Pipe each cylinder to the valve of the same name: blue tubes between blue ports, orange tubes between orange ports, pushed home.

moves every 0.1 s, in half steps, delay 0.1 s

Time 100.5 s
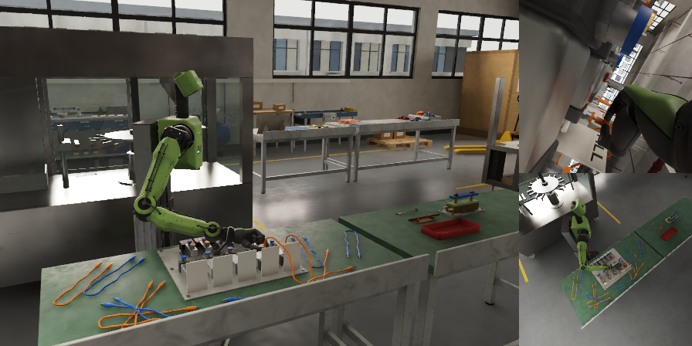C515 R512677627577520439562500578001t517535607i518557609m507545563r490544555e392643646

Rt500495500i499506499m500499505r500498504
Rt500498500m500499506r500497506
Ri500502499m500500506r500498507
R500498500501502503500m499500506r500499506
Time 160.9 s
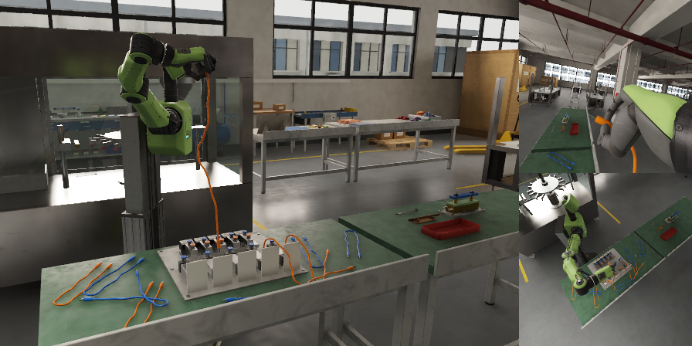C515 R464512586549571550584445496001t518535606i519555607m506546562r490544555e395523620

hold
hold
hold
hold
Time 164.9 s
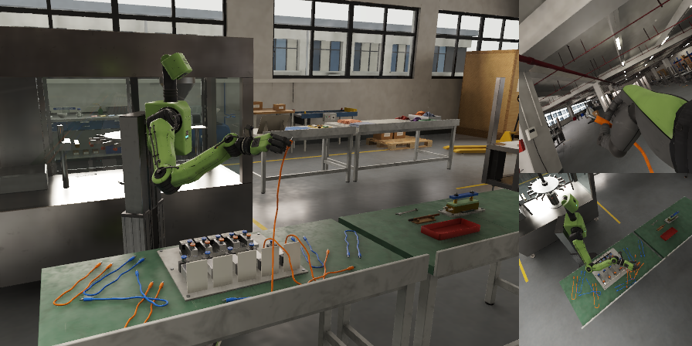C515 R533570597596528495509453412000t519535605i519555607m506546562r490544555e419607624

R543486546499506522500
R543482550497500523500
R547480552494496524500
R547478552490492526500
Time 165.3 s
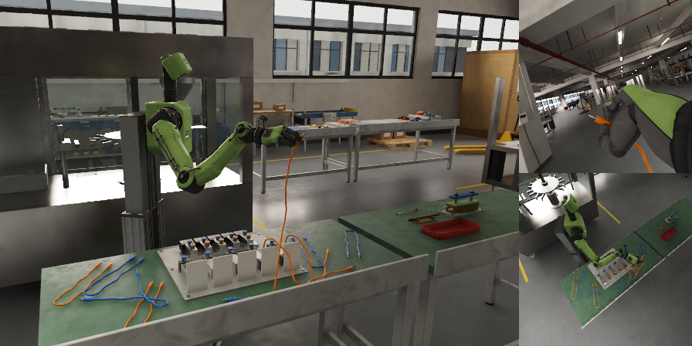C515 R542568607590542492514454412000t519535605i519555607m506546562r490544555e439611636

R544474553488490527500
R541472551484488526500
R539472550482484525500
R538470548480484524500
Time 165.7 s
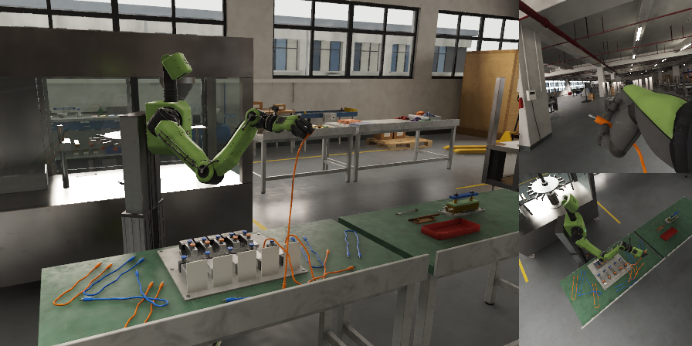C515 R552563618580559494530450419000t519535605i519555607m506546562r490544555e457605647

R537470545479482523500
R535470544476482524500
R533470543474480524500
R530472542475480522500t501512494i502487491r500499500
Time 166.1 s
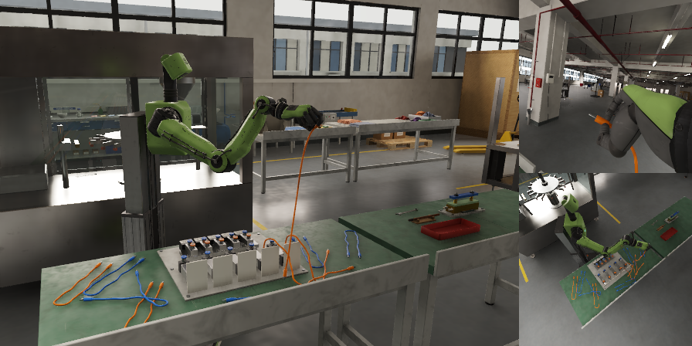C515 R561556629567573493553445435001t519535605i519555607m506546562r490544555e470593657

R527474538476480520500t502515492i503485489
R525472537474480519500t502518490i503482486
R524474535475480517500t502521488i504480484
R514484522485488509500t502523486i505478482
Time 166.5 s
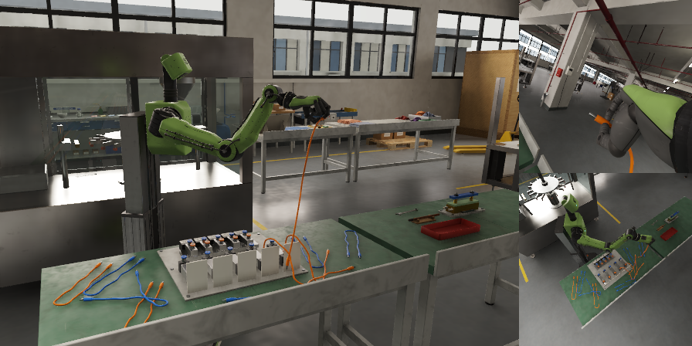C515 R566551637557581487570444455000t519535605i519555607m506546562r490543555e477583663

R505496509495496502500t503525483i506476479
hold
hold
hold
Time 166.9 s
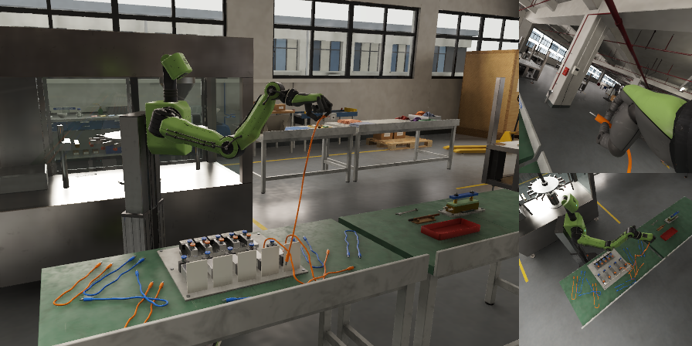C515 R567550638557581486571443458000t520536605i519555607m506546562r490543555e477583664

hold
hold
hold
hold
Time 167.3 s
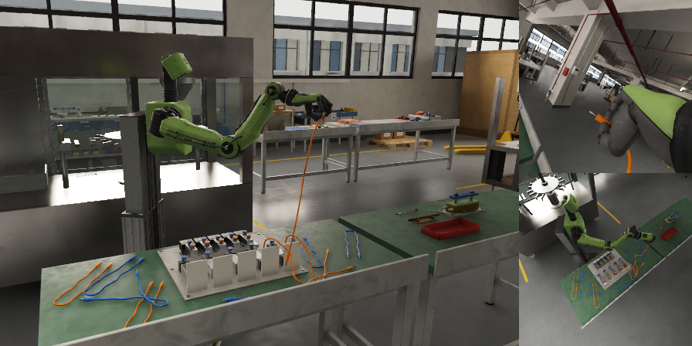C515 R567550638557581486571443458000t520536605i519555607m506546562r490543555e477583664

R509488515488492508500
R517478530476482514500
R522474538471480516500
R520476538471480516500
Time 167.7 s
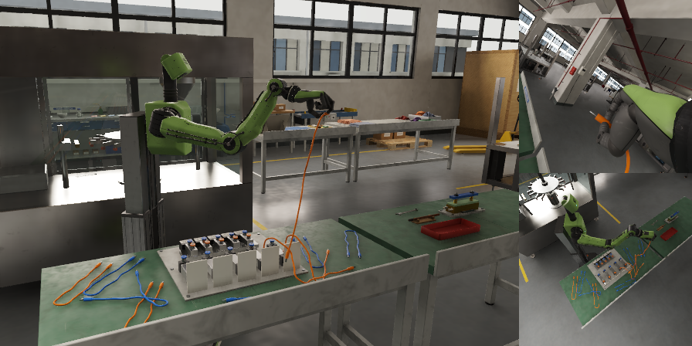C515 R570547642552583480579445473000t521536605i519555607m506546562r490543555e480577667

R519476535470480513500
R518476532470480513500
R518478532470480513500
R518478534471480511500t500521487i505478481r500501500
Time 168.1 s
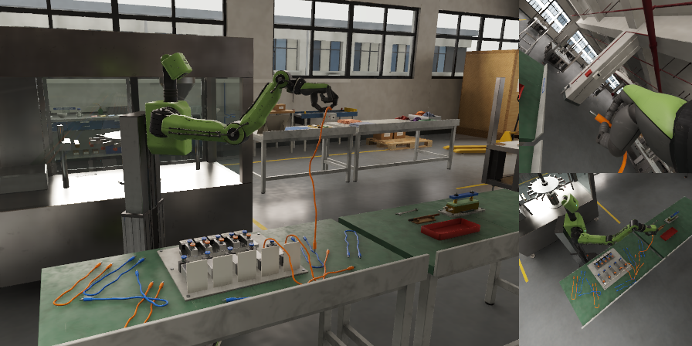C515 R574542649547583470587450499000t521536605i519555607m506546562r490543555e482567672

R517478536469480510500t500517490i505481485m500500498r500501499
R515478535469478510500t499513493i504485488r500501498
R515478535470480508500t499509496i503488491m500500499r500500499
R514478533470480508500m500500501
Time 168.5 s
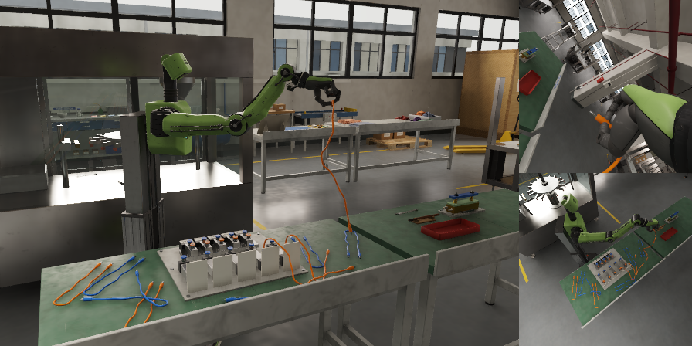C515 R577538655546579460589459520000t520536605i519555607m506546561r490544554e483561676

R514480533470480508500
R514482533470480508500
R515488535471480507500m500500501r500500501
R518494534473482506500
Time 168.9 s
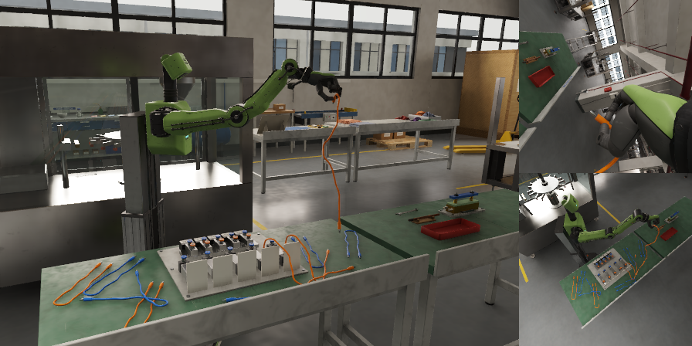C515 R581533663549571449586474545001t520535606i519555607m506546562r490544554e484552682

R521504531479484504500
R524512530482486501500
R526524529487490501500
R528532530491492500500
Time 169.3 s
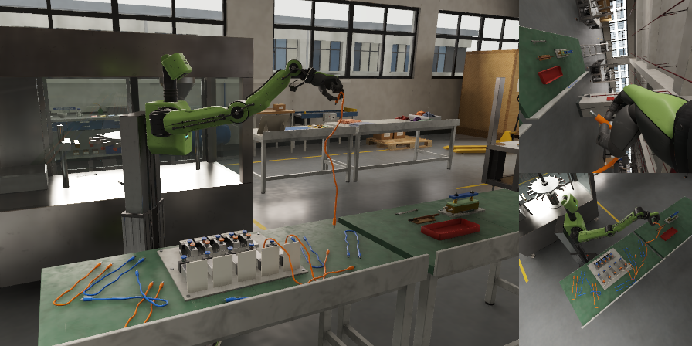C515 R586536669553564444581482556001t520535606i519555607m506546562r490544555e484549686

R529544528498494499500
R531554525503496497500
R531566523508500497500
R531574523513502495500
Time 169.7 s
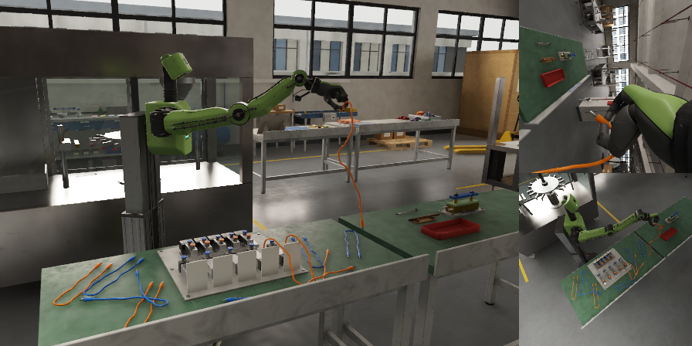C515 R593547675555564447579480558001t520535606i519555607m506546562r490544555e485553688

R530584522516504494500
R528588521520504494500
R524588520522506495500
R519586517524508495500t498511495
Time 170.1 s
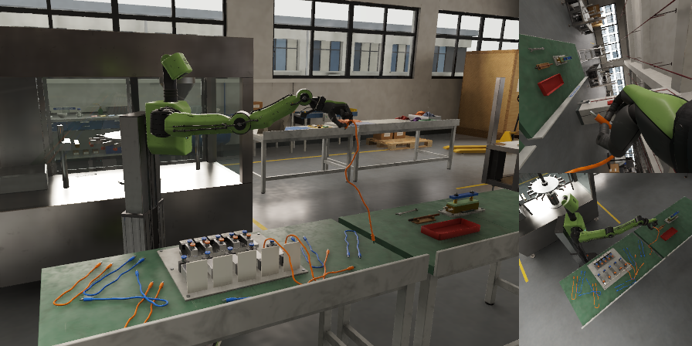C515 R599564679556568453580470553001t520535606i519555607m506546562r490544555e485561689

R515580515524508495500
R511572514520506494500
R508560512518504495500t499512494i503486490
R505554513517504497500t499510495i503488491
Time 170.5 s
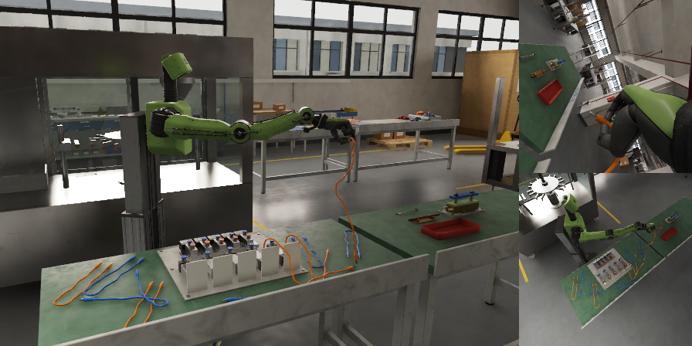C515 R602583683557574463581458541001t519535606i519555607m506546562r490544555e485573691

R504546511514504498500
R501540507510502498500
R500526504507502499500
R500520504507502499500
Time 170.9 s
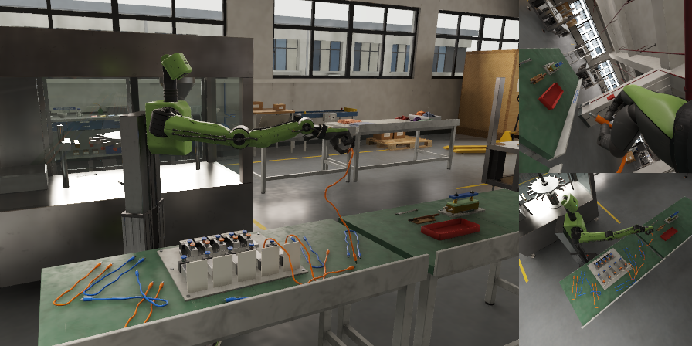C515 R603591685557576468581454536001t518535606i519555607m506546562r490544555e484577691

R501512503
R501508503
hold
hold
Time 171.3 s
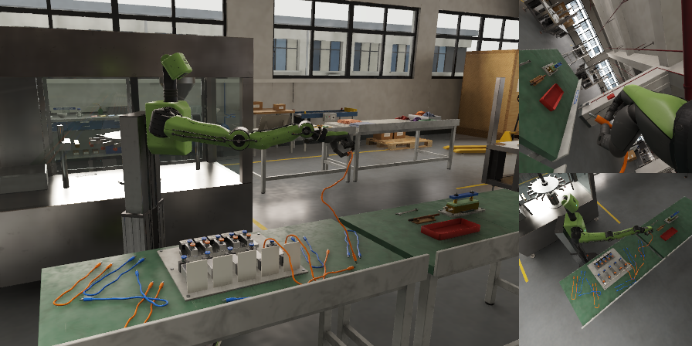C515 R603594685557576470581453534001t518535606i519555607m506546562r490544555e484579691

hold
hold
hold
R498500499
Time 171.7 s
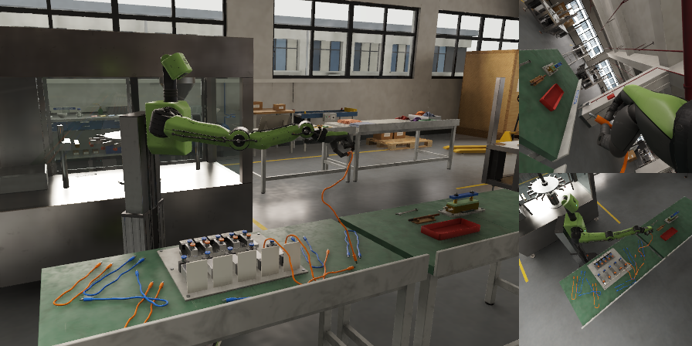C515 R603594685557576470581453534001t518535606i519555607m506546562r490544555e484579691

hold
R498500499
hold
hold
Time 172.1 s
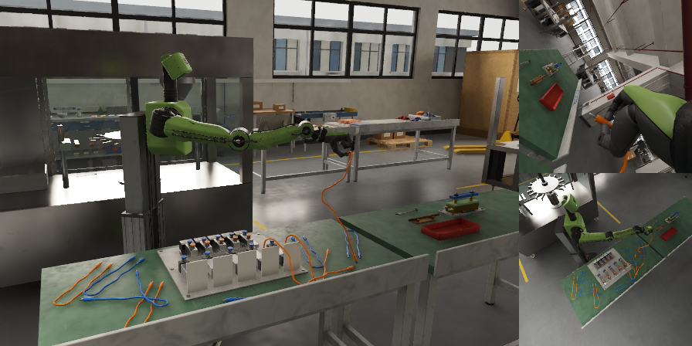C515 R603594685557576470581453534001t518535606i519555607m506546562r490544555e484580691

hold
R498504479500504500500
R498510455500508500500
R495516432500510500500
R492520420500512500500
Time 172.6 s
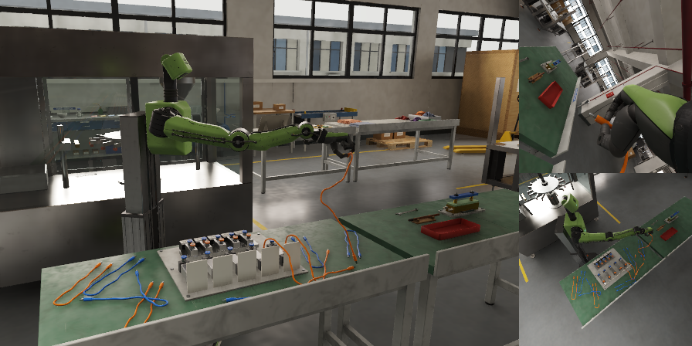C515 R602595680556576468582453532001t518535606i519555607m506546562r490544555e484580689

R490524414500514500500
R487528416500514500500
R483536420499512502500
R480544427499512502500
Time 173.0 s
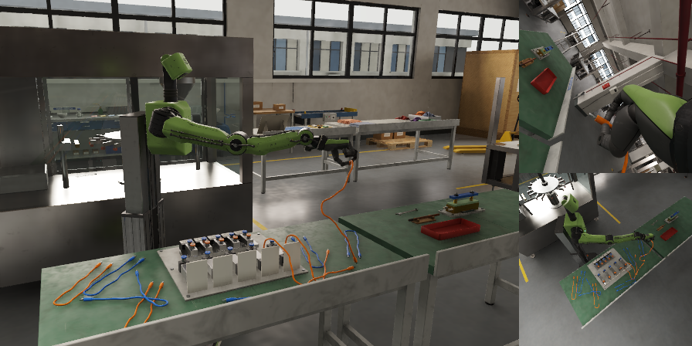C515 R600600662553576463585453524001t518535606i519555607m506546562r490544555e482583682

R477558444497508503500
R472572464495504506500
R471570481496502509500
R474562490496500509500
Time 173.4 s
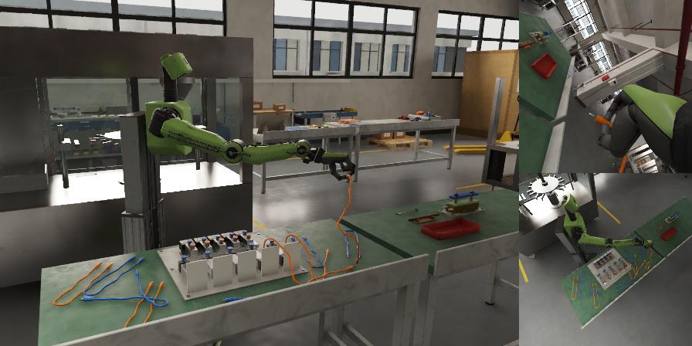C515 R594615649548578458588457520001t518535606i519555607m506546562r490544555e478594677

R480548496495500506500
R486532498496500505500
R492514499
hold
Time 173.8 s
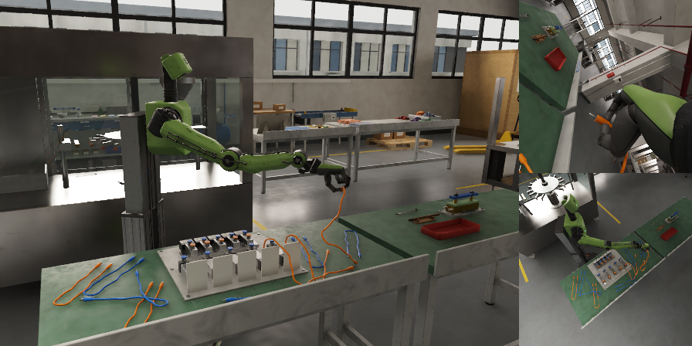C515 R590625648544579457590461521001t518535606i519555607m506546562r490544555e475599676

hold
R499500502
hold
hold
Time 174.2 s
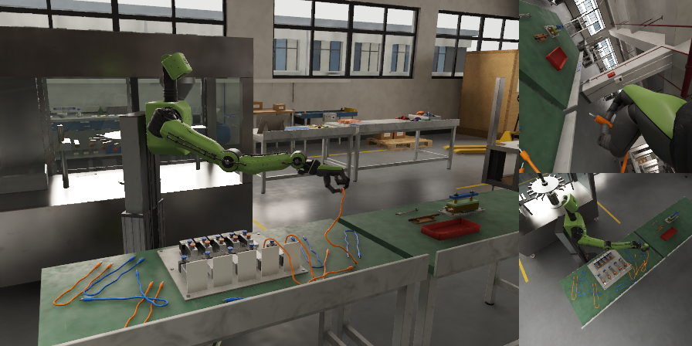C515 R589625648544579457590461521001t518535605i519555607m506546562r490544555e475600676

R500500500500500500500
hold
R500498500
R500488500e500488500
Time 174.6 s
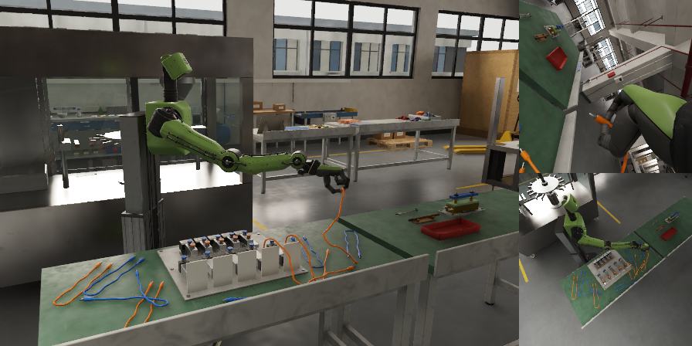C515 R589625648544579457590461521001t518535605i519555607m506546562r490544555e475600676

R500474500e500474500
R500462500e500462500
R499462502e500460500
R499470502e500468500
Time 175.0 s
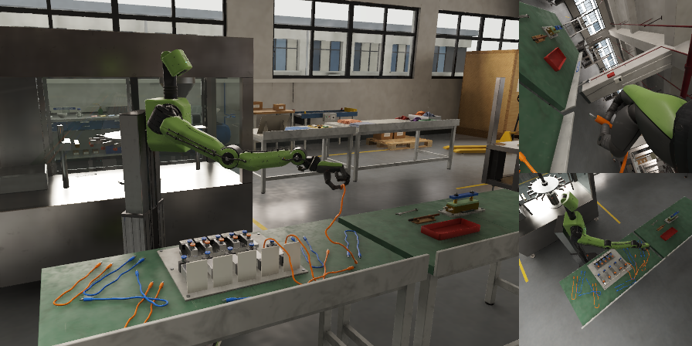C515 R590619648544579457590461521001t518535605i519555607m506546562r490544555e475592676

R500486500
hold
hold
hold
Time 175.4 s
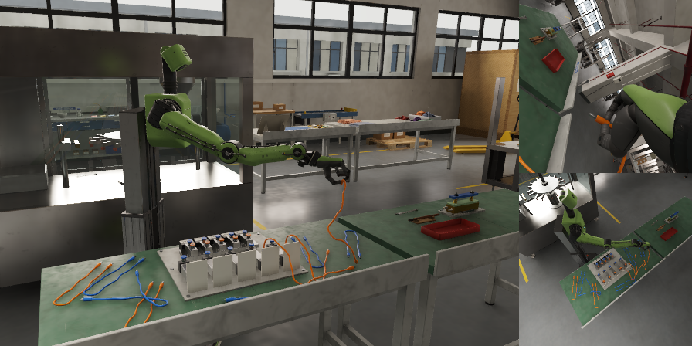C515 R590616649544579457590461521001t518535605i519555607m506546562r490544555e475590676

hold
hold
hold
hold
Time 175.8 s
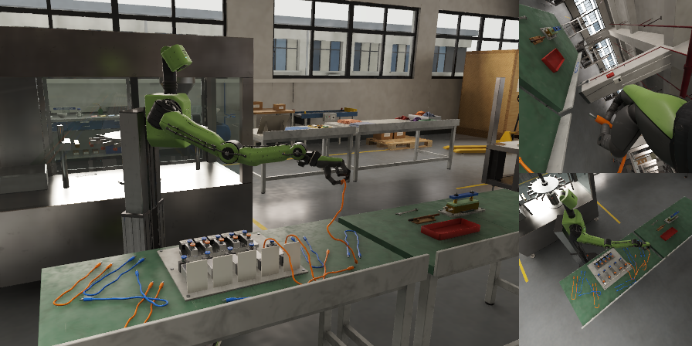C515 R590616648544579457590461521001t518535605i519555607m506546562r490544555e475590676

hold
hold
R484510491497500501500
R469522482495502502500
R449534473491502500500
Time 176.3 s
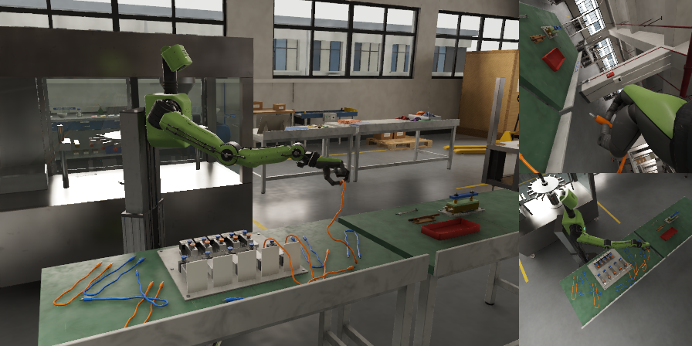C515 R587617647543578455590462521001t518535605i519555607m506546562r490544555e474592676

R434540466488502501500
R420544462486502502500t501512495i503486489
R414540462482502501500t502515493i504484487
R408540466479500502500t502518491i505482485
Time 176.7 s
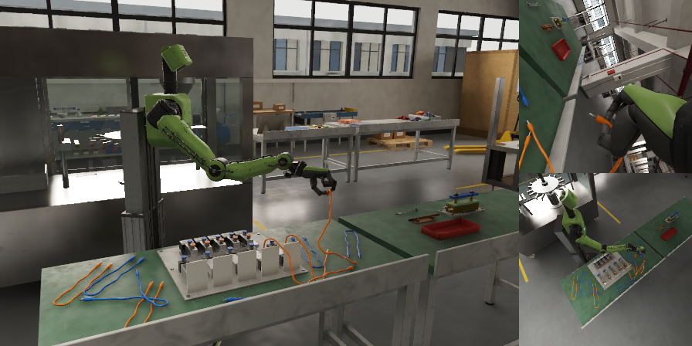C515 R572626640542574448591465523000t518535606i519555607m506546562r490544555e462609673

R406536469478498501500t502520488i505480482
R405534468476498500500t502523486i506478480
R402532469474496499500t503525484i507476477
R401530471471492502500
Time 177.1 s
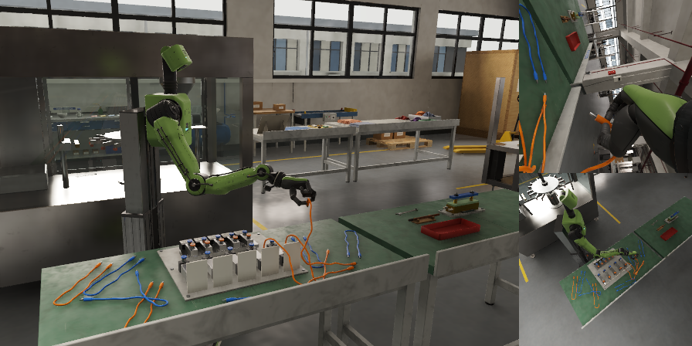C515 R549635632543563435590471532000t518536605i519555607m506546562r490544555e436626666

R399528470468490503500t503524485
R403524472468488503500
R410522475468486503500
R417524480467484505500
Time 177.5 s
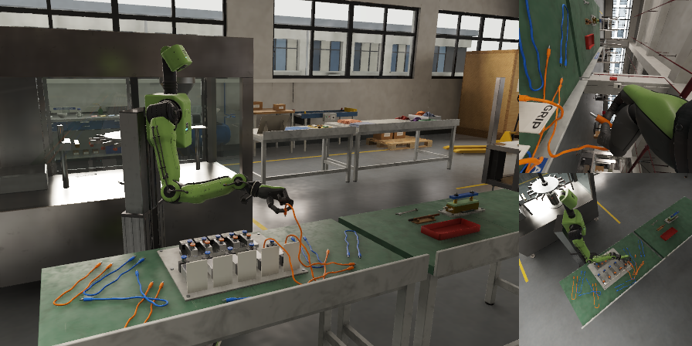C515 R527640626548547426587483546000t519536605i519556607m506546562r490544555e412630658

R421526485469482506500t502520488i506478480
R423528492471478507500t501516491i505481484m500500498r500500499
R424534499472476505500t501512494i504484487r500501498
R421546504476472505500t500508497i503487490r500500499
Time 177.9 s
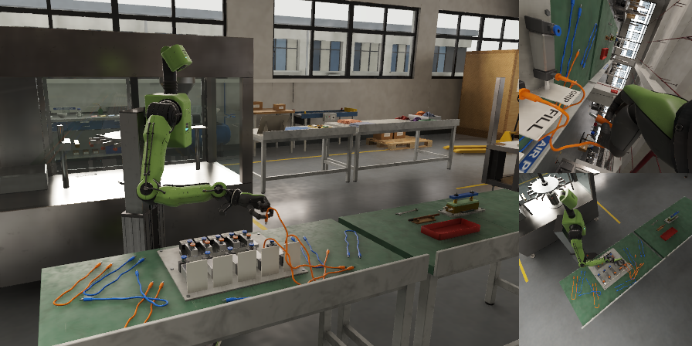C515 R510646625559532426578499562000t519536605i519555607m506546561r490544554e390626649

R421556506480472504500m500500501
R425560506485474504500
R432562500491476500500t500510496r500500501
R447558487496482494500
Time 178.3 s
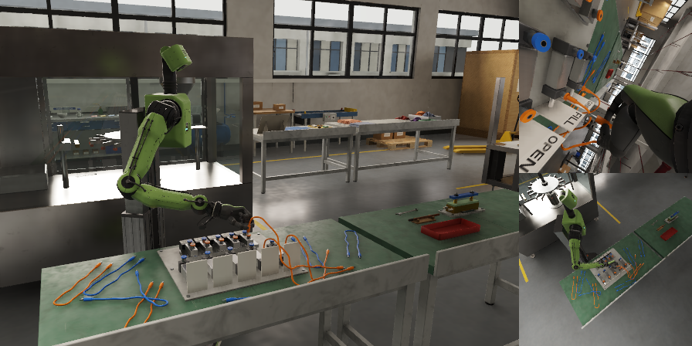C515 R494658626573525436564508576001t518535606i519555607m506546562r490544554e375618644

R465552476500490491500
R486544467500498489500t501512494i503486489m500500501r500500501
R502538461503504488500t501510495i503488490
R508528467504506491500
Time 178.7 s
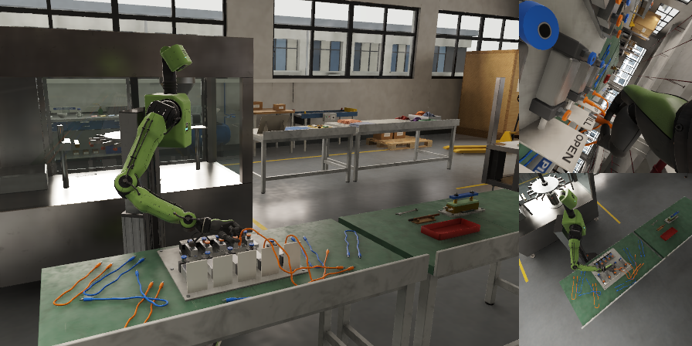C515 R490668619576519439562503578001t518535606i519555607m506546562r490544555e377620646

R510518478502506495500t501510496
R507508490
R502502496
hold
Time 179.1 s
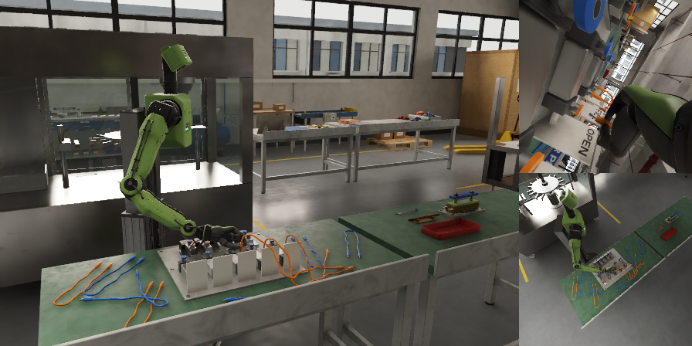C515 R491671616575518437564500577001t518535606i519555607m506546563r490544556e380622647

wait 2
R502500501
R502506501497500497500
R502510501494500495500
R502512501491500496500
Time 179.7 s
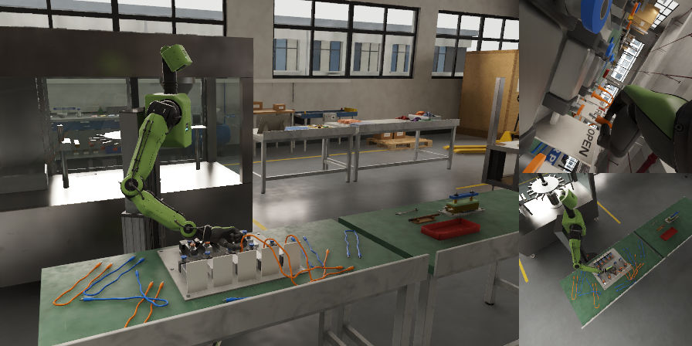C515 R491671616576516436564500577001t518535606i519555607m506546563r490544556e380623648

R501512503
R499512502498502499500
R500512500
R500512500500502500500
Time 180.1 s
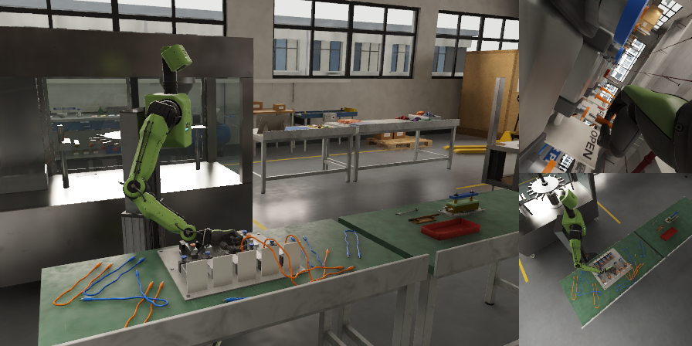C515 R491674616575513435565502576001t518535606i519555607m506546563r490544556e382625650

R502510501500502500500
R500512500500502500500
R500512500500502500500
R498514499t501512495i503486490
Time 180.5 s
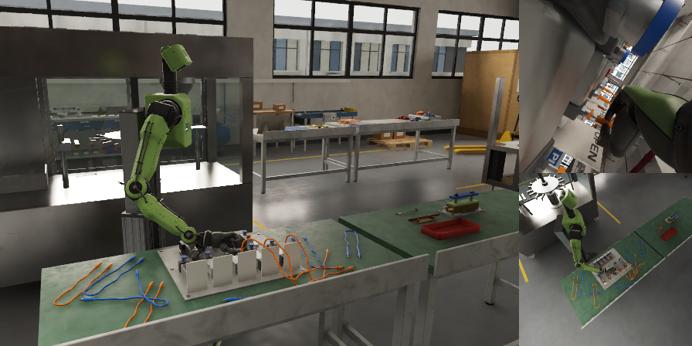C515 R491676616574512434566502575001t518535606i519555607m506546563r490544556e384626652

R498514499500502500500t502516492i504483487
Rt503518490i505481484
R499508497t504521488i505479482
Rt505523486i506477479
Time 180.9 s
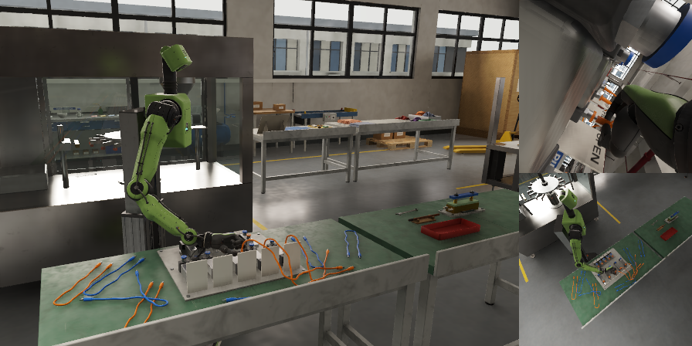C515 R491677616574512434567502574000t517536605i519555607m506546563r490544556e385627653

Rt505525485i507476478
hold
Rt505524485
hold
R495510496
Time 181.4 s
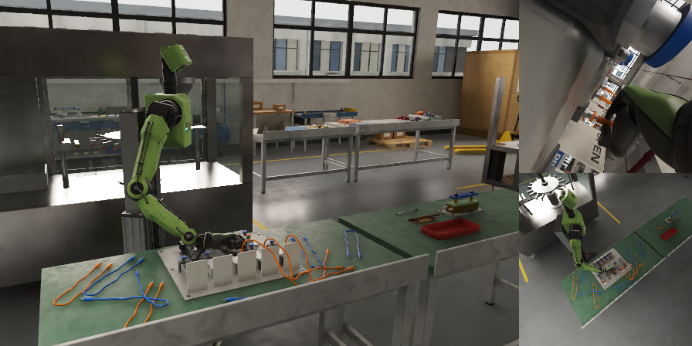C515 R491677616574512434567502574000t517536605i519556607m506546563r490544556e385627653

R494514495
R492518494501502503500
R492522494
R492522494
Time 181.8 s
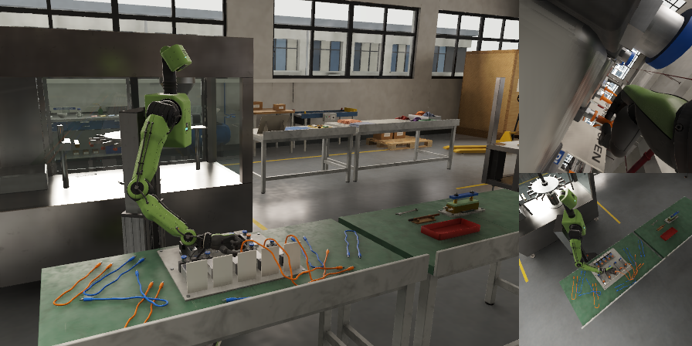C515 R491678616574512433567502574000t517537605i519556607m506546563r490544556e385627653

R492522494501502503500
hold
hold
hold
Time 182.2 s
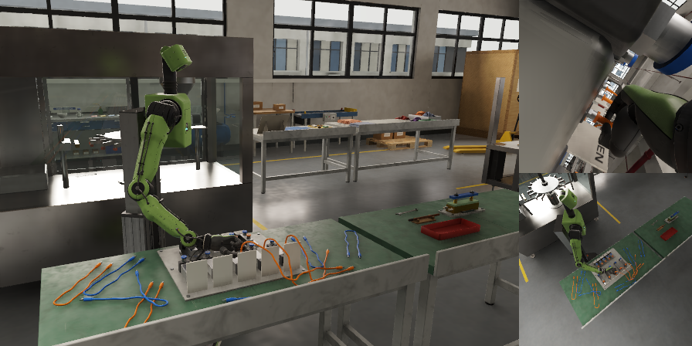C515 R491679616573512433567501574000t517537605i519556607m506546563r490544556e386628654

hold
R494510495504500500500
R495508496508500497500
R497506497505500498500
R499504497
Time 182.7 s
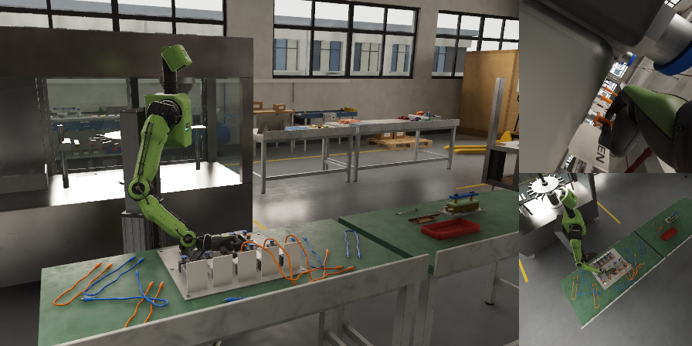C515 R491679616574513434567498574000t517537605i519556607m506546563r490544556e386628654

R499502497
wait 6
R501500498
hold
hold
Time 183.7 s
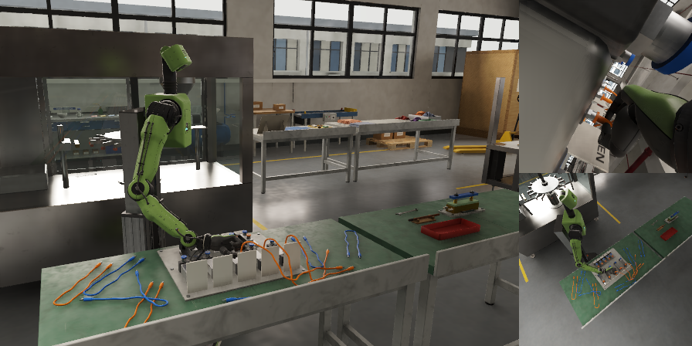C515 R491679615574514434567498574000t518536605i519556607m506546563r490544556e386628653

hold
Rt503515493i504483488
Rt501503499i501496498
Rt500499500i500501500
R501502498t500498500i500502500
Rt500496502i499503500
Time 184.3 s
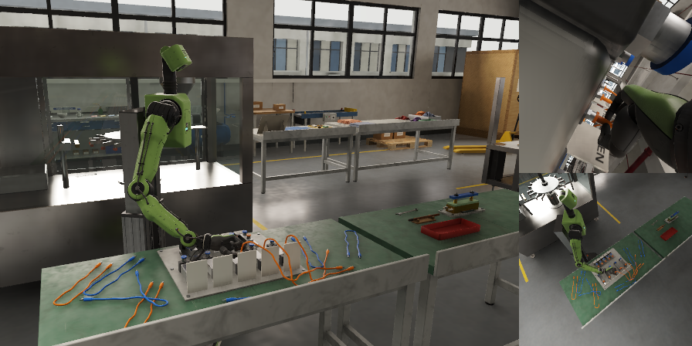C515 R491679616574513434567498574001t517535605i519558607m506546563r490544556e386628653

Rt500494501i499507500m500499502r500499502
Rt500493501i499507500m500498506r500498505
Rt500497500m500498507r500497506
Ri500501500m500499507r500498507
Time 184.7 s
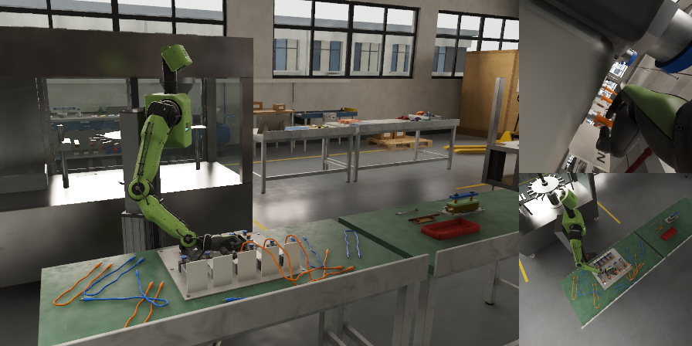C515 R491679615574513434567497574011t517528606i518565607m506544567r490542559e386628653

Rt500501500m500500505r500499505
R497494501500498500500m500500504
R495482502500496500500r500500502
R489466504500492500500
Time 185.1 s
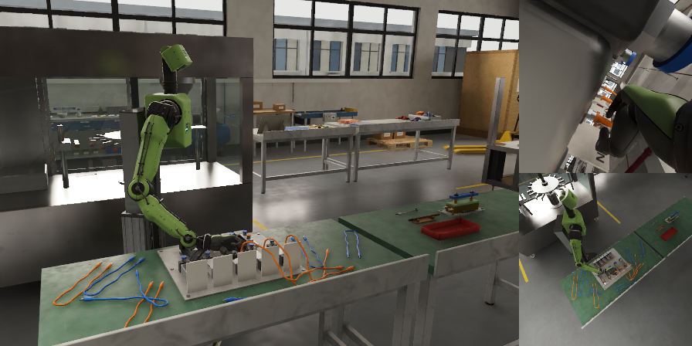C515 R491678615574513434566497575010t517528606i518565607m506543573r490540565e384627652

R485450509495484496500
R480444515492478494500
R476444520491476491500
R475448522491474491500
